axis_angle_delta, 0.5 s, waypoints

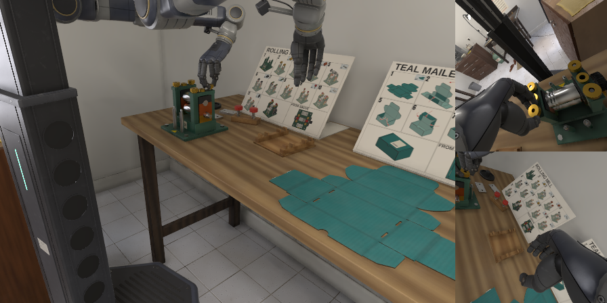R 375 -374 247, 0 0 -100, 94 35 0, 44, tips 15 17 124, 22 76 126, 4 76 126, -13 76 121, -27 78 109. L 441 -24 177, 0 0 -100, 100 -6 0, 19, tips 15 -29 124, 24 -64 126, 6 -63 126, -10 -43 56, -22 -42 51. Base. Camera -405 -717 411, 74 54 -41, 59 -81 0

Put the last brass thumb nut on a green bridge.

right position: 0.0 -0.1 0.0; thumb: 0.0 0.0 0.0; index: 0.0 0.1 0.0; middle: 0.0 0.0 0.0; little: 0.0 0.0 0.0
left position: -0.1 0.0 0.8; rotation: -0.01 -0.01 1.00 35.7; gripper: 3.1; thumb: 0.0 0.5 0.0; index: 0.0 -0.5 0.0; middle: 0.0 -0.7 0.0; ring: 0.0 0.2 0.5; little: 0.0 0.1 0.4
base: 0.0 0.0 0.0
